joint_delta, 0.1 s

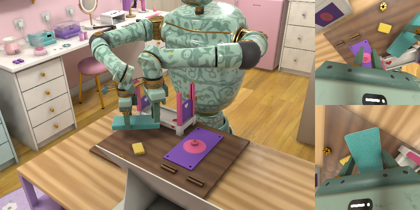R joints 101 23 -97 94 -121 98 -88, 515 -67 853, 1 0 -100, -78 -62 0, 77. L joints 116 22 -100 81 137 -107 55, 565 121 960, 1 1 -100, -59 -80 -1, 22. Torso joints 229. Base. Camera 1234 686 1501, -67 -56 -49, -61 79 -5

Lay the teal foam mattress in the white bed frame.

R491505515535483512620490 B500500500
